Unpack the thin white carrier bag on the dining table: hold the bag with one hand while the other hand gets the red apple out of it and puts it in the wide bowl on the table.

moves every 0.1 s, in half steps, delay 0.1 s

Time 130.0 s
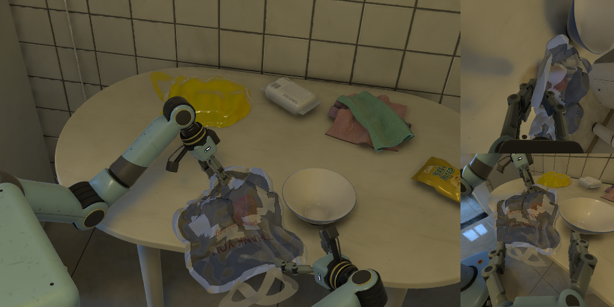C543 R544778473452542577585500553104e503766389 L499783536548587486552459425001e416775503

R473522526506502503500 L496428505465506487500
R470524533506504503500 L496426505464506486500
R466530537507504505500 L496426505466506485500
R462532539507504505500 L496426505466506485500
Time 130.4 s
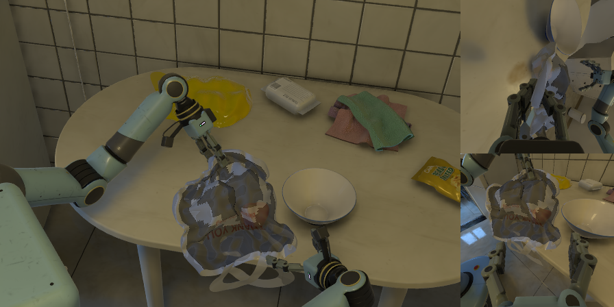C543 R539783478452538579586500552104e499770391 L498769537554576464544438435001e415766514

R462532539507502505500 L496426505466506485500
R462532539506504503500 L496432505467506486500
R463532541506504503500 L496456505479504491500
R466532537506504503500 L498482501
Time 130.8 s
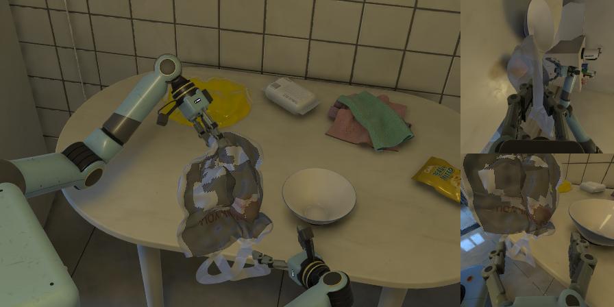C543 R532790487453533582587500550104e493774395 L497754538559560445534420450001e413759520

R477518524 L499496498
R491506508503502501500
hold
R501500497500500500500
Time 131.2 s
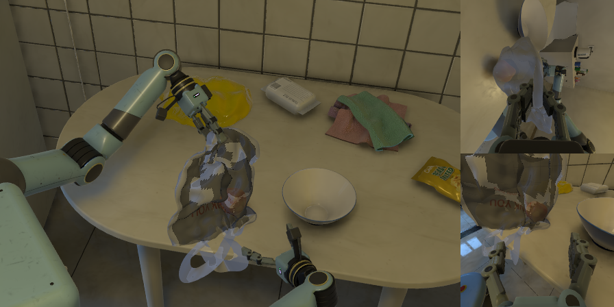C543 R527794492454529584587500548104e489775397 L497752538559557443532418453001e413758521

hold
hold
hold
hold
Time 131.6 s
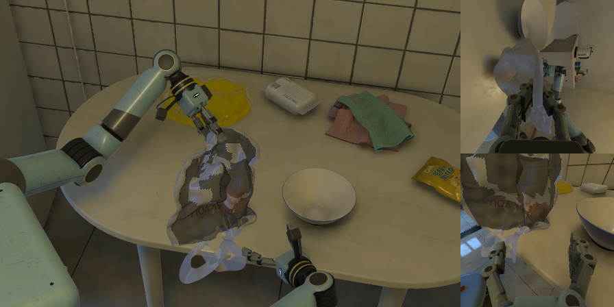C543 R527794492454529584587500548104e489775397 L497752538559557443532418452001e413758521

hold
R499498498
hold
hold
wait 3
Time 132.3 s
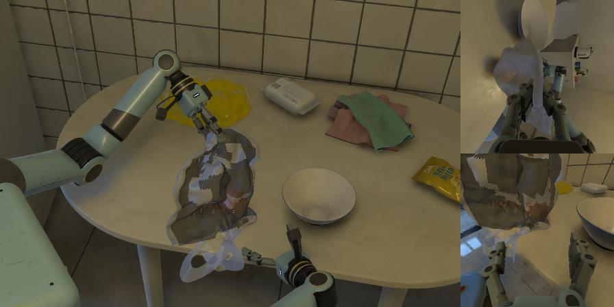C543 R527794492454529584588500548104e489775397 L497752538559557443532418452001e413758521

hold
hold
hold
hold
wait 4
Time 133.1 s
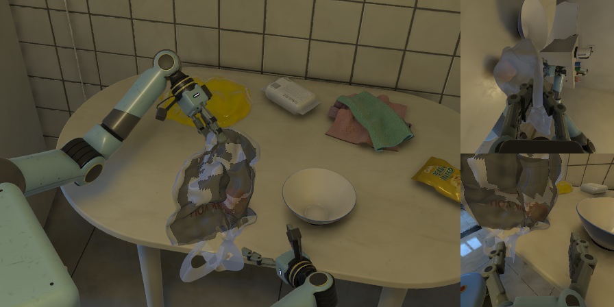C543 R527794492454529584587500548104e489775397 L497752538559557443532418452001e413758521

L501498497
L508490489497500499500
L514482481496500497500
L519476476496500497500
